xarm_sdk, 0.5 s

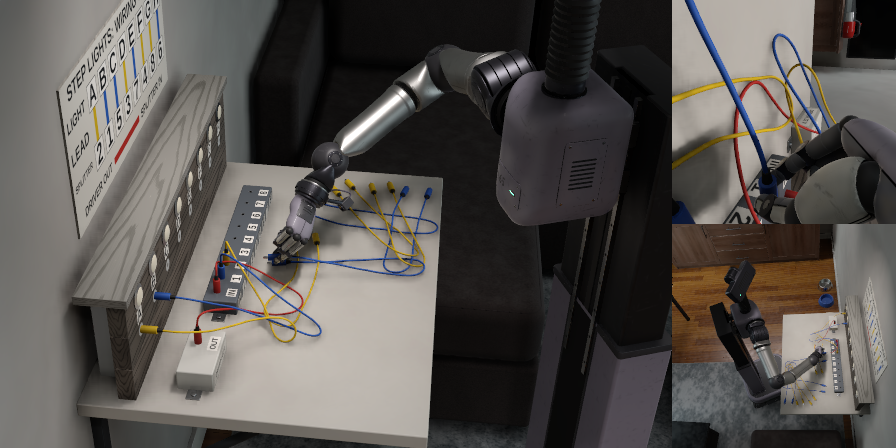R 443 -262 53, 62 -10 -78, 22 98 5, 2, tips 12 29 104, 14 50 106, 5 37 53, -8 35 48. Base. Camera 782 1289 1213, -23 -79 -57, -96 27 2
arm.set_servo_cartesian([443.0, -261.8, 52.7, 176.3, 38.4, 165.2])
arm.set_gripper_position(17)
arm.move_thumb(11.5, 29.3, 103.9)
arm.move_index(13.8, 49.5, 105.8)
arm.move_middle(5.4, 37.4, 53.2)
arm.move_ring(-8.4, 35.0, 47.7)
base.move(0.0, 0.0, 0.0)

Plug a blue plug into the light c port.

arm.set_servo_cartesian([466.4, -248.6, 123.6, 179.7, 43.8, 172.4])
arm.set_gripper_position(0)
arm.move_thumb(12.5, 35.3, 102.9)
arm.move_index(13.8, 42.6, 103.8)
arm.move_middle(5.4, 36.9, 55.3)
arm.move_ring(-8.4, 35.6, 49.7)
base.move(0.1, 0.0, 0.0)
